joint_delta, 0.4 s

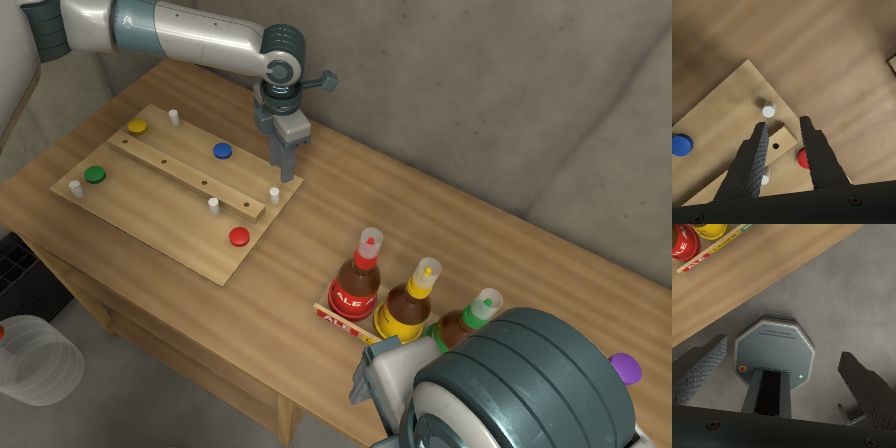R joints 104 18 -79 117 -71 97 -79, 442 -4 387, 0 0 -100, 0 -100 0, 128. L joints 76 77 -85 100 86 -82 32, 516 553 148, 0 0 -100, 16 -99 0, 37. Torso joints 791. Base. Camera 334 -5 848, 28 48 -83, 92 -37 10

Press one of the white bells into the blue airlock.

R500500500501500500500500 L433497481453479587464500 B500500500
